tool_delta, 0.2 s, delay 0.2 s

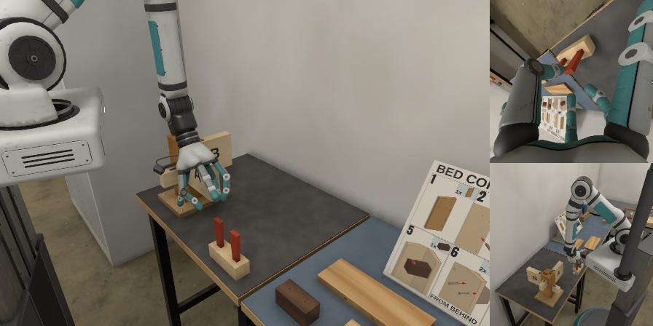R -107 470 748, 31 87 -39, 79 0 61, 49, tips 0 -32 147, 111 -36 131, 19 26 147, -19 26 146, -113 -37 129. Base. Camera 1434, -2 44 90, 100 4 0

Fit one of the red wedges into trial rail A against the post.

R499500537499500497484t500510500i502499499m495493501r504494501l500500500 B500500500
